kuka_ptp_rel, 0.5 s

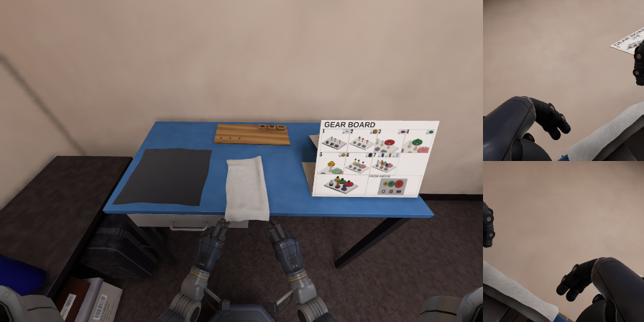R joints -41 -31 9 83 19 51 -11, 384 -104 839, 86 30 -41, 39 13 91, 52, tips 15 14 124, 23 80 125, 6 81 126, -10 40 66, -21 39 59. L joints -34 -26 2 81 16 49 -13, 388 61 839, 85 -32 -41, -38 14 -91, 53, tips 15 -13 125, 24 -81 126, 6 -81 125, -10 -40 66, -22 -39 60. Torso joints 615. Base. Head 0 46. Camera 112 0 1478, 70 0 -72, 0 -100 0

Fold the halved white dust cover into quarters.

R: PTP_REL {A1 -0.36, A2 1.52, A3 0.81, A4 -0.79, A5 -0.31, A6 -0.88, A7 0.28}
R: GRIP(51.9)
L: PTP_REL {A1 -0.01, A2 1.65, A3 0.19, A4 -1.15, A5 -0.16, A6 -0.38, A7 0.12}
L: GRIP(53.7)
